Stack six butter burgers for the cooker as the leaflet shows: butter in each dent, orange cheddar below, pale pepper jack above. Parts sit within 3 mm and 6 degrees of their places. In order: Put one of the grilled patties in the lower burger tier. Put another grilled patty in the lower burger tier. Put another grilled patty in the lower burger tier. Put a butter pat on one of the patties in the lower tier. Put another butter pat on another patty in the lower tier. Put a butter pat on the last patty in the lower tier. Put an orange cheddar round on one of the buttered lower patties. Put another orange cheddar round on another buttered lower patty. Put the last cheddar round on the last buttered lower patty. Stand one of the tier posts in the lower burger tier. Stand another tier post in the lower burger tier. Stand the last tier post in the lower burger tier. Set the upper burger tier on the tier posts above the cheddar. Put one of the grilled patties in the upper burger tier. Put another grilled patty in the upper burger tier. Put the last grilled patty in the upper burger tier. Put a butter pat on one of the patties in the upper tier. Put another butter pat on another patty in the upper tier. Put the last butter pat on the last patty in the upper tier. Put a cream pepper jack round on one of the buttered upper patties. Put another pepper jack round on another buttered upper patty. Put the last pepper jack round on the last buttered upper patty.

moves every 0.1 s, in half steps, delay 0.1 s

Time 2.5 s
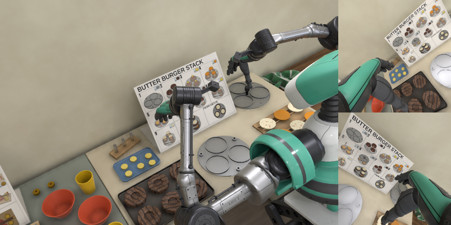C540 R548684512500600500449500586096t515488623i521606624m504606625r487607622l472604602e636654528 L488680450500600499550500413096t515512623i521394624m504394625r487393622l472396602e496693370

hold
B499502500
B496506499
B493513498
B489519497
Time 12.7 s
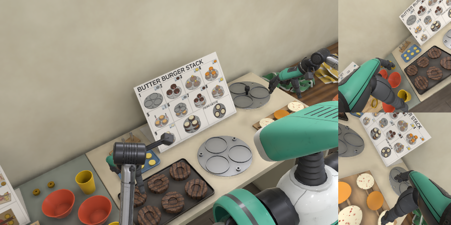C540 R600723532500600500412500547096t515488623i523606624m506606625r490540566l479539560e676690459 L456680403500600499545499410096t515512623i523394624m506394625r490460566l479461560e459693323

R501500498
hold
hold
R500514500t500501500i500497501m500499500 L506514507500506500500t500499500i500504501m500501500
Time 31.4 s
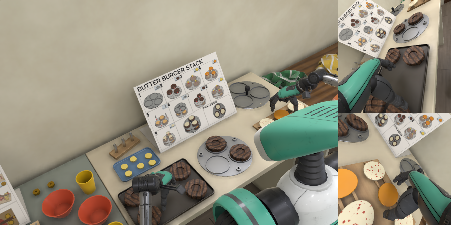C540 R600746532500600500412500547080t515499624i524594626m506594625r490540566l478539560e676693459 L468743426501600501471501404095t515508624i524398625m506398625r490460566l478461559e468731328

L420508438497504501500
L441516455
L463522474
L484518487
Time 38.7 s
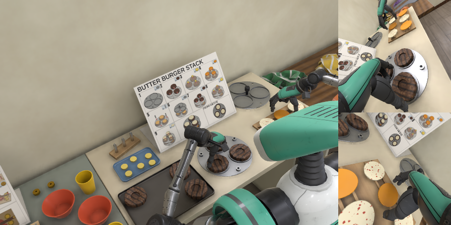C540 R600746532500600500412500547080t515499624i524594626m506594625r490540566l478539560e676693459 L521744472500600500438500422071t515512623i516398625m506455584r490460566l479461559e470736390

Lm500502493
Lm500501495
L496500498t500498501i500502500
L483500499498498499500t500492501i500507500
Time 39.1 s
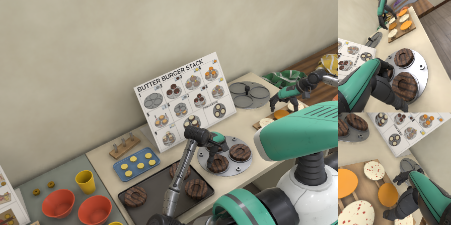C540 R600746532500600500412500547080t515499624i524594626m506594625r490540566l478539560e676693459 L521744472500600500438500422069t515512623i515400626m506457575r490460566l479461559e470736390

L464500502498494499500t500488501i500509500
L438498504500490500500t500487501i500507499
L415498505500486500500i500509490
L402498506500484500500t500495497i500511484
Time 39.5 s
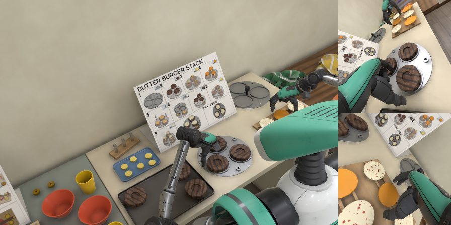C540 R600746532500600500412500547080t515499624i524594626m506594625r490540566l478539560e676693459 L509744472500600499444499417048t515497625i515413624m506457575r490460566l479461559e466734385

L395500505500484500500t500493492i500510484
L394500505500484500500t501489483i501509491
L395498507500484500500t501491485i501503497
L395498507501482503500t500490490i500503499
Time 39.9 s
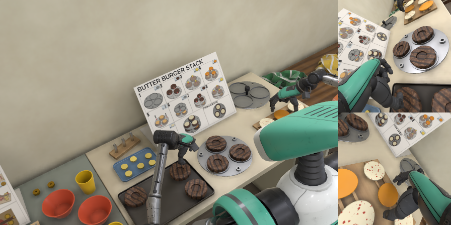C540 R600746532500600500412500547080t515499624i524594626m506594625r490540566l478539560e676693459 L483744474501600499455500411029t516485608i516425608m506457575r490460566l479461559e462731380

L395498507501482503500t499500501i501503499m500500499r500500499
L394500505500484500500t500500499i500502500r501500500
L394498505500484500500t500498498r501500500
L395498505499482502500t500496497i500501500r500500499
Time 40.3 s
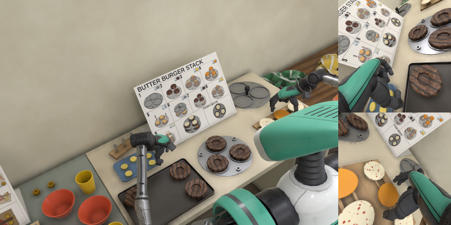C540 R600746532500600500412500547080t515499624i524594626m506594625r490540566l478539560e676693459 L464743475501600499465500406026t516483607i517427607m506457574r491460566l479461559e460728378

L395498507501482503500t500501499i500499500r499500500
L395500507501484503500t500501500i500501500
L397502506500484500500t500498500i500502500r500500499
L404508505500484500500t500498500i500500501r500500501
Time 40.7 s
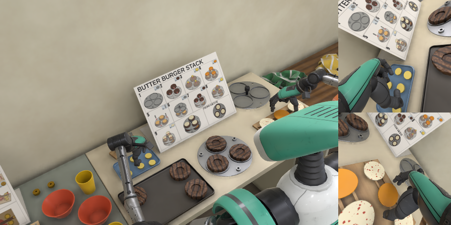C540 R600746532500600501412500547080t515499624i524594626m506594625r490540566l478539560e676693459 L441743477501600499477499403024t516481606i517428607m506457574r490460566l479461559e458724381

L415516505501486503500i500501500r500500501
L442526504501490503500t501499500i500498500
L469532502499492502500
L488532502i500499500
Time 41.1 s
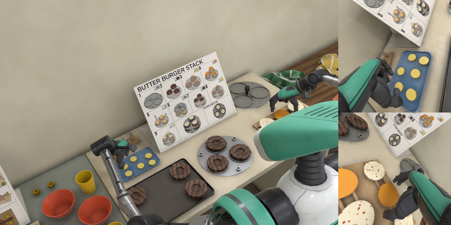C540 R600746532500600500412500547080t515499624i524594626m506594625r490540566l478539560e676693459 L428748477501600499485499401022t517479606i517427608m506457574r490460566l479461559e458722383

L500528500
L502522501
L500516500
L500510500
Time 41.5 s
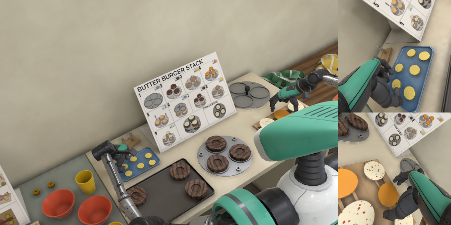C540 R600746532500600500412500547080t515499624i524594626m506594625r490540566l478539560e676693459 L427754477500600499486499401022t517479606i517427608m506457574r490460566l479461559e459724383

hold
hold
hold
L494506499
L487514499
